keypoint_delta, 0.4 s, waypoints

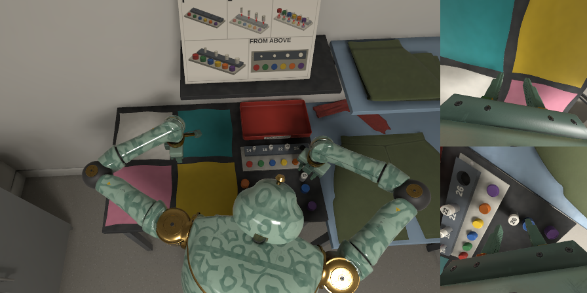R 355 1120 467, 0 100 1, 74 1 -67, 48. L -160 1100 534, 0 100 0, 5 0 -100, 43. Base. Camera 1197, 0 89 46, 100 0 0

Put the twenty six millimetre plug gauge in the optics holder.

R500506500501500500501500500 L500500500
